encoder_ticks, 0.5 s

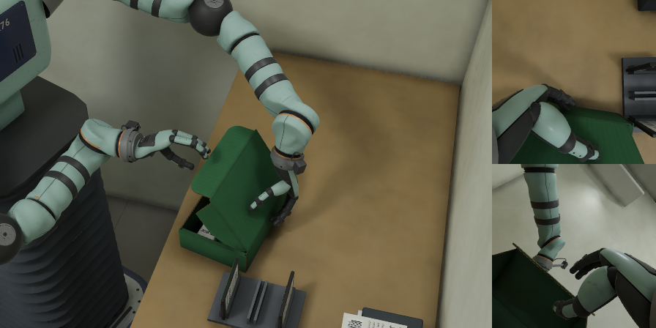R joints 51 10 -83 100 -19 -96 123, 426 136 187, 79 30 -54, 52 14 84, 49, tips 13 9 104, 18 71 106, 3 70 105. L joints 71 39 -81 51 -91 74 -121, 571 164 83, -29 -77 -58, -37 -47 80, 70, tips 12 2 105, 18 -81 105, 3 -81 105. Torso joints 324. Base. Camera 1003 -580 1211, -36 56 -75, 84 54 0
2625,2160,1104,3184,1828,959,3445,49,13,9,104,18,71,106,3,70,105,2857,2497,1124,2629,1012,2891,669,70,12,2,105,18,-81,105,3,-81,105,324,0,0,2048

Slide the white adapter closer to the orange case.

2514,2172,1157,3283,2054,879,3343,48,13,9,104,18,70,106,3,69,105,2856,2494,1124,2624,1013,2892,666,70,13,1,105,18,-81,105,3,-81,106,325,0,0,2048
